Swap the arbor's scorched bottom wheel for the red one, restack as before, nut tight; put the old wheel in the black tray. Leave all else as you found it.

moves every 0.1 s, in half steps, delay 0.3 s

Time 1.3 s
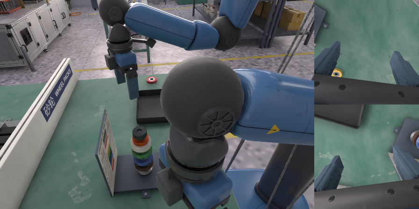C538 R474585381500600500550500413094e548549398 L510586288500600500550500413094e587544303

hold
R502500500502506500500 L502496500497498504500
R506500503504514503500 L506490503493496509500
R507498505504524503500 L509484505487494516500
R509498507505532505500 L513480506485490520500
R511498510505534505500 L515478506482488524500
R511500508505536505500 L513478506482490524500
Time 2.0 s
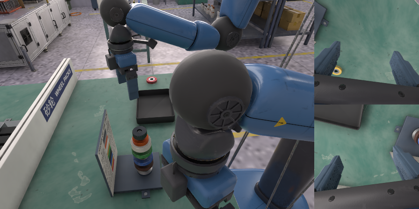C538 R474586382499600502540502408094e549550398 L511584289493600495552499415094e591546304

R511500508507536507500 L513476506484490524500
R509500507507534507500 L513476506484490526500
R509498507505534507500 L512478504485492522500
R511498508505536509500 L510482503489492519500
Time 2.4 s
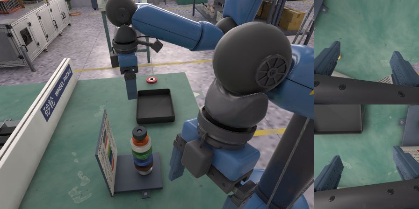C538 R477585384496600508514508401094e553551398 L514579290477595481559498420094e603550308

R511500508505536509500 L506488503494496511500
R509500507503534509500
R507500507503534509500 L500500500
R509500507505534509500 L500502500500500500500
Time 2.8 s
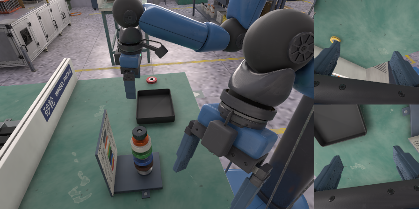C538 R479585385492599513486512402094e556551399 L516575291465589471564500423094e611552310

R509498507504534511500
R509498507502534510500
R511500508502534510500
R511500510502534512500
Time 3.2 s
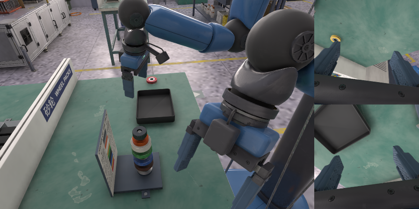C538 R480585387489598518460512409094e560552399 L516575291465589471564500423094e611552310

R509498507502534512500
R509498507502534512500
R509500507502534512500
R509500507500534512500
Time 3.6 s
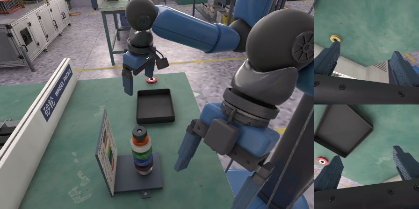C538 R483585389486596523437509423094e563552400 L516575291465589471564500423094e611552310

R509498507500530512500
R509498505500524510500
R506500503501516506500
hold
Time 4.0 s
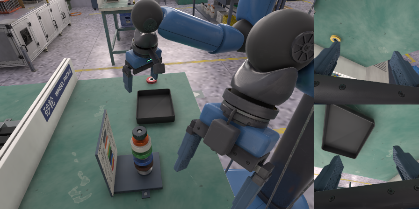C538 R485585390483595528419502442094e566553401 L516575291465589471564500423094e611552310

hold
R500500498500498500500 L500500500500498502500
R500498490498490502500 L497504504503492507500
R499498482496480499500 L495508509506486513500
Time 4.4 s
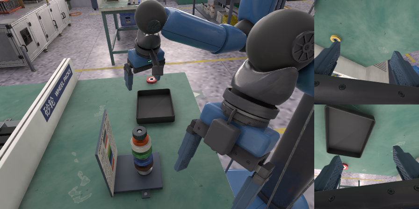C538 R485585391482594529415500448094e567553401 L516575291465589471564500423094e611552310

R498498473492472499500 L494512513509482520500
R499498465492468499496 L493514517514478524500
R500498462492466497500 L491516517516478525500
R498498461492464497494 L491516517518478525500
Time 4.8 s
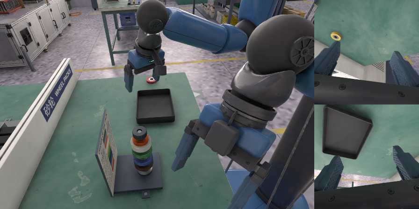C538 R485585387479595524423499437094e568553401 L515577293460587471570509429094e614552310

R497498463493464495500 L491516517521480523500
R499498464493464495500 L489516519521480523497
R499498464493464495500 L491516517521480521500
R501498464495466493497 L491516517523482522500
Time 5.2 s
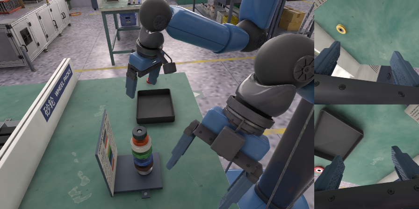C538 R485584379477596512442497418088e568553401 L513580297448582475577532445094e621553310

R501498464497466493500 L493516517525484522500
R501498464497464493500 L493514517527484520500
R501498464497464491500 L493514517530484519500
R501498464497466491497 L491514517530486519500
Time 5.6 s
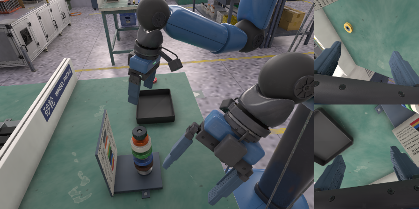C538 R485584370479598503466495406085e566553400 L511584301438576481577553464091e626553310

R500498460497466491500 L491514517530486517500
R503498454500466490495 L493514519530486515500
R501498438501470490500 L493514519532488515500
R502498423501478490495 L493514517534490513500
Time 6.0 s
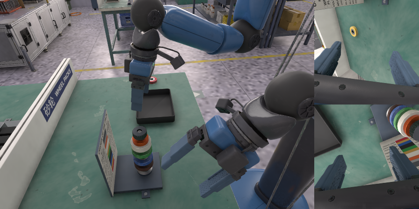C538 R485584362486599496492495400082e561552398 L509587304430570490571569487091e630553310

R500498417501496490500 L494514515535490511500
R500498419501512492500 L494514515533490509497
R501498439501516496500 L493512517533492509500
R499498464500516498500 L495512519535492507500
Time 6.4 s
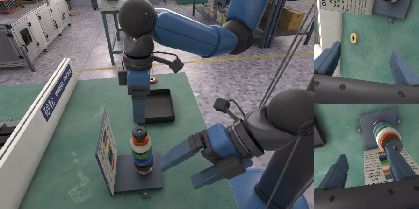C538 R485584346494600496506496400072e553550390 L508590308423564500564576512091e633553310

R500500486498518498500 L495512519536492505500
R500498498498528500497 L495512519536494505500
R500500502496562499500 L495512517538494504500
R500500500494592497500 L496512516538494502500
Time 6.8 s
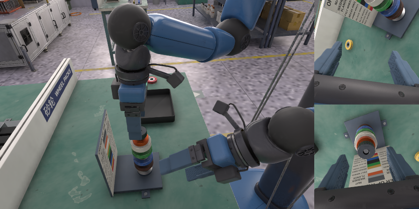C538 R485584337496600497494497400072e549548385 L506593312420558511558573536088e633553310

R500500500495606495500 L495512517536496501500
R500498500496610497500 L495512517536496499500
R500498500496610497500 L496512516537496497500
R502500500494610497500 L497512518537498497500
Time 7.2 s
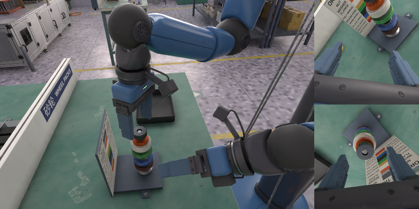C538 R485584337496600496437495423069e549548385 L505596316418551524554561558088e632553311

R500500500494610497500 L497512518537500496500
R500500500495608495500 L496512516537500494497
R500500500495608495500 L496510516535500493500
R500500500496604497500 L497512518536500491500
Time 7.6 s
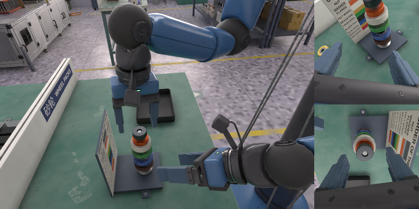C538 R485583337496600497400495495069e549548385 L504599320418545536554541573088e629553310

R500498500498576498500 L498512516536500491500
R500498500498542500500 L498510516534500491500
R500500500498518500500 L498508512526502490500
R502500500500504500500 L501506508519502493500
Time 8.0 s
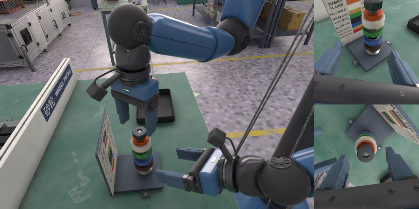C538 R485583337496600497422499562069e549548385 L503602323420538547556516581085e624553310

hold
L500500502502500498500
hold
hold
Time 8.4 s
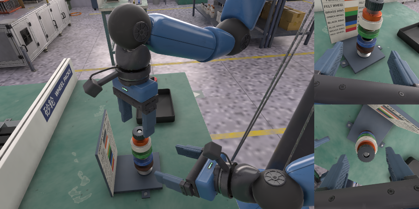C538 R485583337496600497427499568069e549548385 L503603325423534553557500582085e621553309

R502506500503500496493
R502514500503500494484
R502522500503500494500
R502526500505500497481
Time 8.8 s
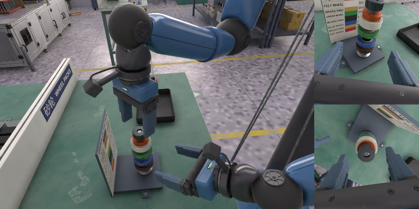C538 R486584337497600498427499568069e549548385 L503603325423534553557500582085e621553309

R502522500502498498500
R502514500
R502508502
hold
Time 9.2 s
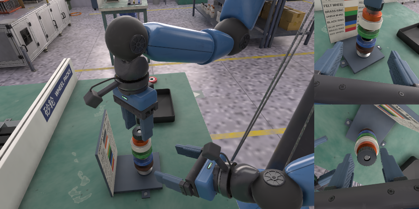C538 R486589337500600500426500568050e548547384 L503603325423535553557500582085e621553309

R500500500
R500500500500500500460
R500500500500500500460
R500500500500500500460
R500500500500500500460
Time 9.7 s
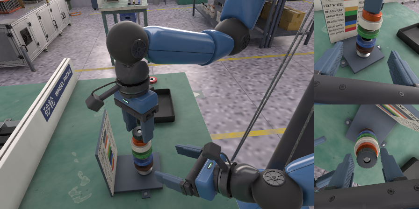C538 R486590337500600500426500568050e549548385 L503603325423535553557500582085e621553309

R500500500500500500490
R500500500500500500490
R500500500500500500490
hold
hold
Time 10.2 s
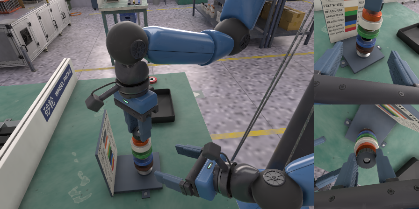C538 R486590337500600500426500568035e548548385 L503603325423535553557500582085e621553309

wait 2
R500500500500472500500
R500500500500442500500
R500498500500416500500
R500498500500398500500
R500498500500390500500
R500498500500390500500
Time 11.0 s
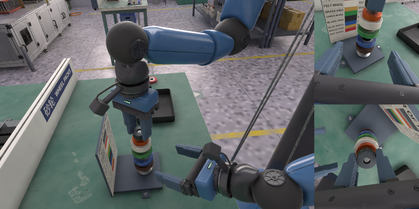C538 R486590337500600500406500535035e548548385 L503603325423534553557500582085e621553309

R500498500500390500500
R500498500500390500500
R500498500500390500500
R500498500500392500500
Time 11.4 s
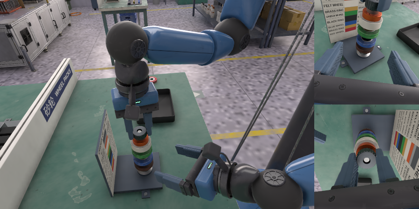C538 R486590337500600500411500454035e548548385 L503603325423535553557500582085e621553309

R500498500500390500500
R500498500500390500500
R498500498500390500500
R498500498500390500500
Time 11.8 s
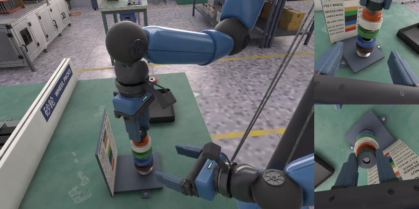C538 R486590337500600500474500403035e548548385 L503603325423535553557500582085e621553309

R498500498500390502500
R498500498500390500500
R500498498500390500500
R500498498500390500500
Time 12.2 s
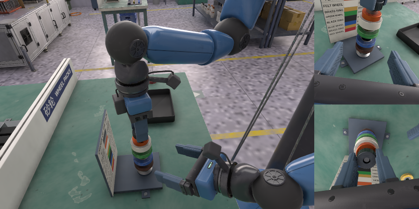C538 R486590337500600500554500416035e548547385 L503603326423535553557500582085e621553309

R500498498500390500500
R500498498498390500500
R500498498498390500500
R500498498500390500500
